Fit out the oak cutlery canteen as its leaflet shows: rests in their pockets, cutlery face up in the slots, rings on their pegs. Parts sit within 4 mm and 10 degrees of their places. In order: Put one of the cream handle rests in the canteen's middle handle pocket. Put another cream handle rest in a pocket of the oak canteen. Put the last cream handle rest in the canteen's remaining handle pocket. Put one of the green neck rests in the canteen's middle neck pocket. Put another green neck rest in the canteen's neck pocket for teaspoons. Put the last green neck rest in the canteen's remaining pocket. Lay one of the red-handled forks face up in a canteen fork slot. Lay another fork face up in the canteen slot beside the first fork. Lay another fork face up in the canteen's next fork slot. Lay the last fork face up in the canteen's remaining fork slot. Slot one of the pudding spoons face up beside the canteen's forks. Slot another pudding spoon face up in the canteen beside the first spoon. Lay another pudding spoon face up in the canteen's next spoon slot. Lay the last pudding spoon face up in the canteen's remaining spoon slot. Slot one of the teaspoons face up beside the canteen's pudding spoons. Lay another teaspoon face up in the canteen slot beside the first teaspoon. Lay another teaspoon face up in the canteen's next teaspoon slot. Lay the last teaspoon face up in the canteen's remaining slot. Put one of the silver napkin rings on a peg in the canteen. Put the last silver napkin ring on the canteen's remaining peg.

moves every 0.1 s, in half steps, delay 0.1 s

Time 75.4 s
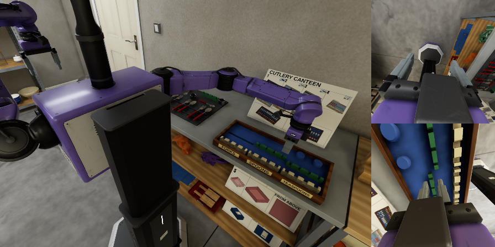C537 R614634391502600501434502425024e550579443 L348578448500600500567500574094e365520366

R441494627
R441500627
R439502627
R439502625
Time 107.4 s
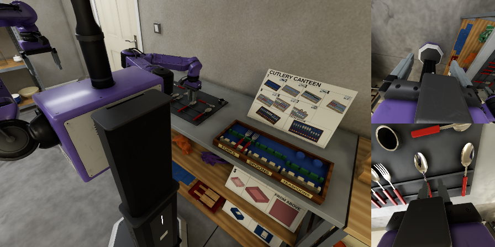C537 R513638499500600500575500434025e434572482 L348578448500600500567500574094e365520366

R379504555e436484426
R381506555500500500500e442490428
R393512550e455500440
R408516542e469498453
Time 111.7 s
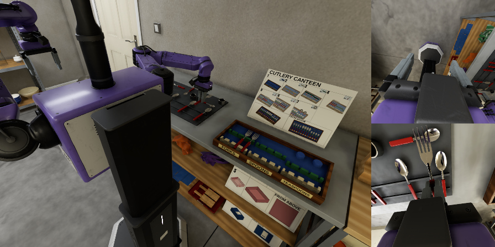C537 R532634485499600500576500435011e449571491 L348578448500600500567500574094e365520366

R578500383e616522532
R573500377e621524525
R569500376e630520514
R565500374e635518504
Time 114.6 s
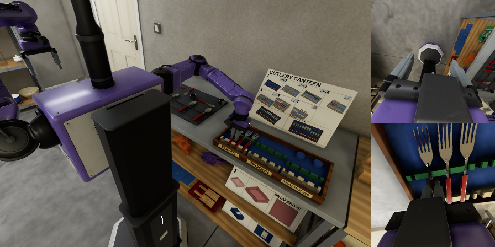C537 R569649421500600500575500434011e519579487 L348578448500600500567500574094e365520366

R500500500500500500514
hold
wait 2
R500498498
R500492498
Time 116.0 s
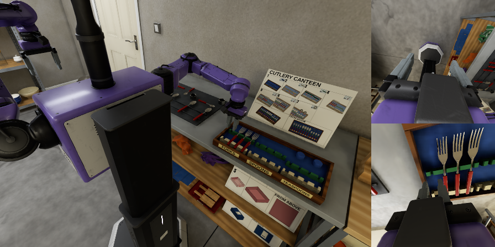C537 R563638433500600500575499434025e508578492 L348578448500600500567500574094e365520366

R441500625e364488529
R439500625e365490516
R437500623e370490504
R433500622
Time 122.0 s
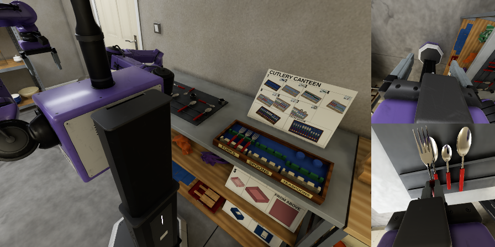C537 R462639535500600500575500434011e419566465 L348578448500600500567500574094e365520366

R621500425e514502521
R620500423e519506528
R620500423e526510537
R620500423e535508545
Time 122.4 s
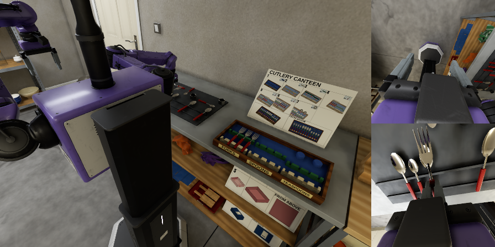C537 R483639522500600500575500434011e421566468 L348578448500600500567500574094e365520366

R618500423e542508550
R618500423e552512557
R616500419e557516558
R614500417e569516561
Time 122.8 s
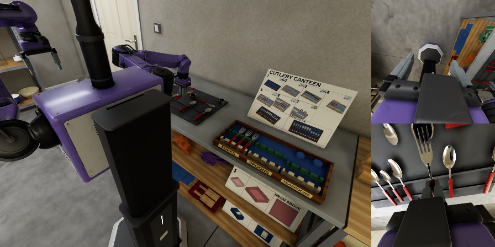C537 R503639509500600500575500434011e428567476 L348578448500600500567500574094e365520366

R611500414e575520560
R609498412e583520560
R607498408e591522557
R602500405e604520553
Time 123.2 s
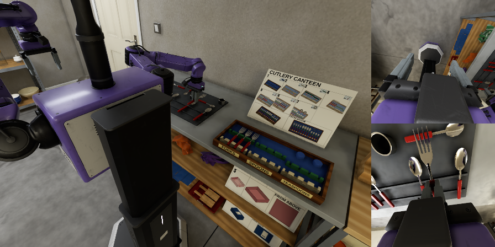C537 R523639494500600500575500434011e440570487 L348578448500600500567500574094e365520366

R598500399500502500500e610522549
R593498393e613522542
R585500390e616522532
R578498385e617520524
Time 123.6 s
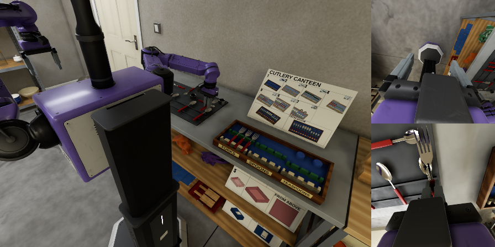C537 R540639477499600500575501434011e459573495 L348578448500600500567500574094e365520366

R567500378e620522515
R557498371
R548502368
R542504367
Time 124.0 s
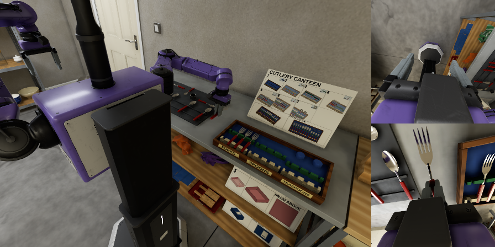C537 R553639457500600500575501434011e480577498 L348578448500600500567500574094e365520366

R539508375
R534516388
R525522415
R516526444
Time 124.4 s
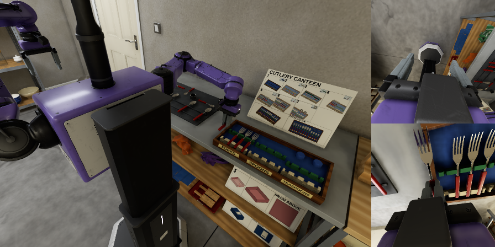C537 R560640435500600501575501434011e502578495 L348578448500600500567500574094e365520366

R507522473
R503514490
hold
hold
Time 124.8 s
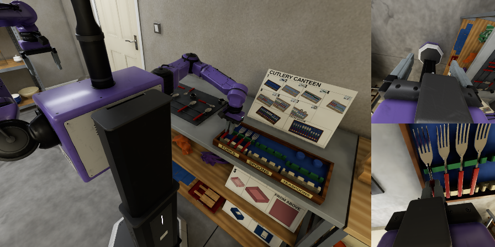C537 R562644427500600500575500434011e509579492 L348578448500600500567500574094e365520366

hold
R500506500
R500512500
R500518502
R500518500
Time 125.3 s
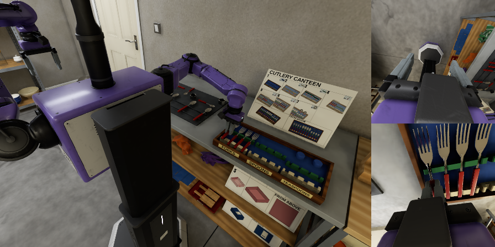C537 R562645427500600500575500434011e509579492 L348578448500600500567500574094e365520366

R500518500
R498516500e498510500
R500514500e500508500
R500510500
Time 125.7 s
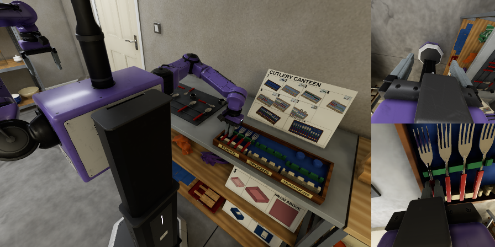C537 R562648427500600500575500434011e510579492 L348578448500600500567500574094e365520366

hold
hold
hold
R500500498500500500514
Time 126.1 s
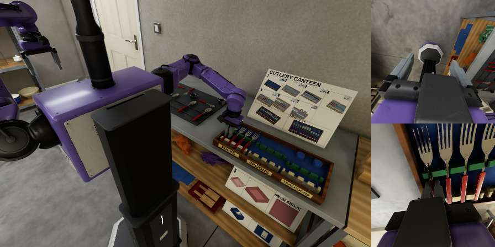C537 R562649427500600500575500434011e510580492 L348578448500600500567500574094e365520366

hold
hold
hold
R498496500
R498490500
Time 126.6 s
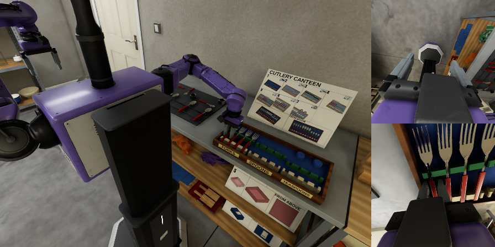C537 R562650427500600500575500434025e510580492 L348578448500600500567500574094e365520366

R500482500
R500472500
R496460515
R486446538
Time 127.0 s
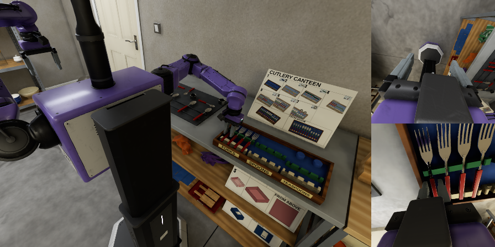C537 R562646427500600500575500434025e509580492 L348578448500600500567500574094e365520366

R473448571
R461464601
R451482622e370492528
R448494632e365490518
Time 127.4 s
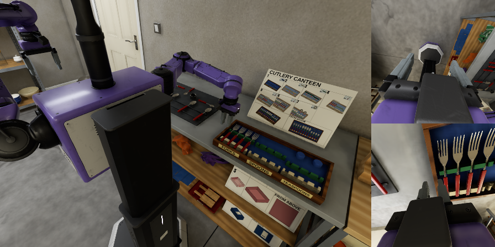C537 R557638440500600500575499434025e498578496 L348578448500600500567500574094e365520366

R446498633e364488507
R444500633e373482496
R437502629e374480487
R431502626e379478479
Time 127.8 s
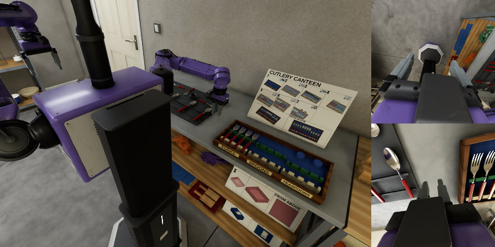C537 R549638460500600499575499434025e474577498 L348578448500600500567500574094e365520366

R422500619e386478470
R414500614e389476462
R407500609e395478455
R400500603e400478448
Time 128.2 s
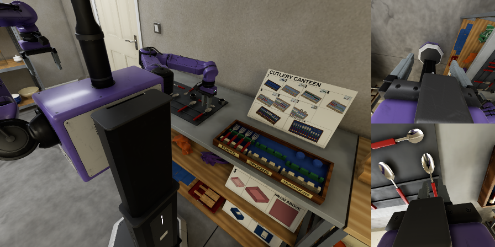C537 R536638481500600499575499433025e454573494 L348578448500600500567500574094e365520366

R394500596500498500500e405478442
R389500590e413482439
R387500587e423482438
R382500581e431484437
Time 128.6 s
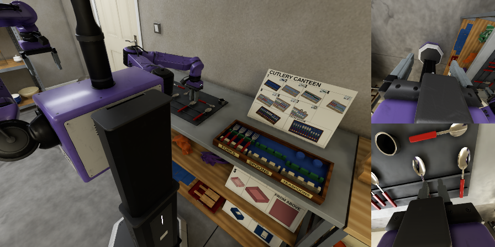C537 R516638500501600499575499434025e437570484 L348578448500600500567500574094e365520366

R380500577e437484436
R377498572e447484439
R377500570e456488444
R377500570e465490451
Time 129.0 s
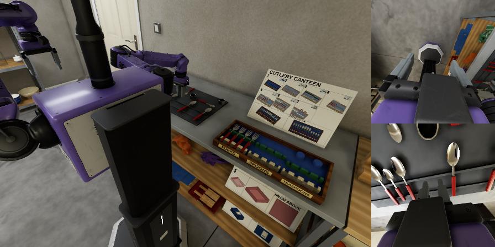C537 R495638513501600499575499434025e425567473 L348578448500600500567500574094e365520366

R377502572e471494459
R377502572e478498468
R382508567e483502476
R396514557e491506487
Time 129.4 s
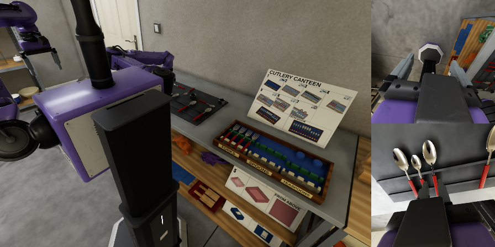C537 R474638525501600499575499434025e419566465 L348578448500600500567500574094e365520366

R420522545
R449526530
R473522515
R490514505
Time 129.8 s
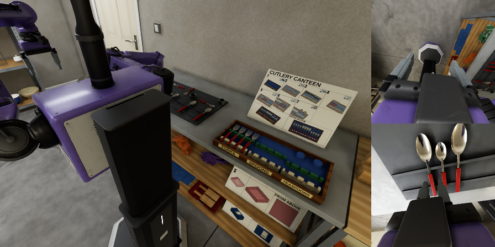C537 R461642533501600499575499434025e418567463 L348578448500600500567500574094e365520366

hold
hold
hold
R500508502
R502520502
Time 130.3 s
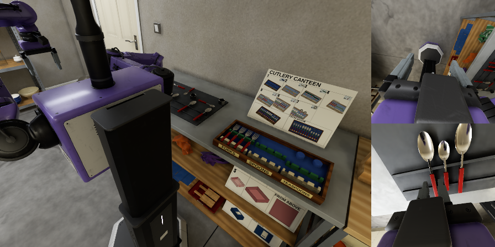C537 R460643533500600499575499434025e418568463 L348578448500600500567500574094e365520366

R502536502
R502542500e501528506
R500538500
R500528500
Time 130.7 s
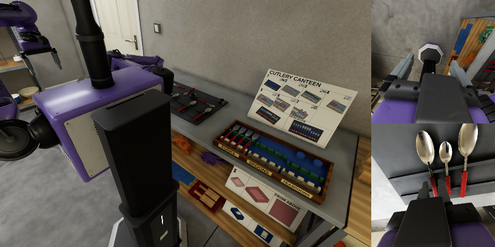C537 R460648533500600499575499434025e418570465 L348578448500600500567500574094e365520366

R500516500
hold
hold
hold
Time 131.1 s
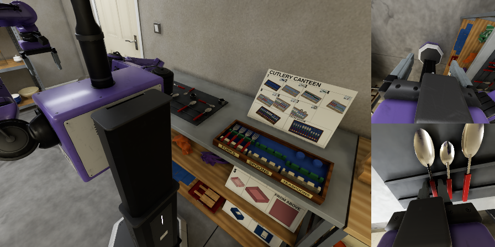C537 R460652533500600499575499434025e418573465 L348578448500600500567500574094e365520366

R498498500502500500475
hold
hold
hold
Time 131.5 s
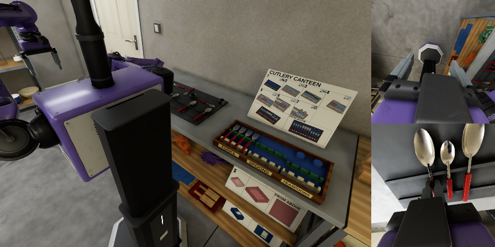C537 R460652534500600500575500434011e418573465 L348578448500600500567500574094e365520366

R502498500
R502492500
R502482500
R500466498
R504452496
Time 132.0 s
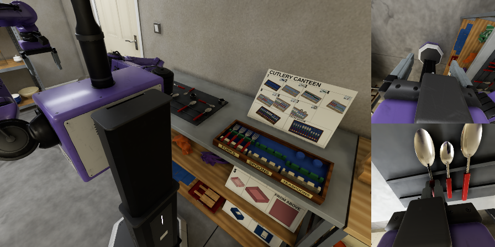C537 R460651534500600500575500434011e418572464 L348578448500600500567500574094e365520366

R525442485e502470496
R549440473e504472500
R584454457498500500500e509482509
R607472444e514488519
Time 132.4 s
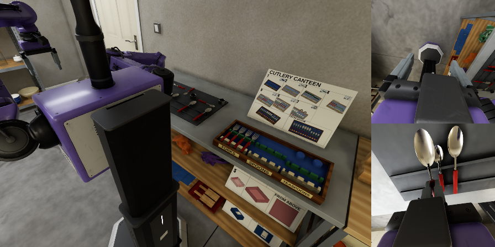C537 R465641531500600501575500434011e418567463 L348578448500600500567500574094e365520366

R622490437e521496530
R626498434e526504537
R626500434e533506545
R625500432e538512550
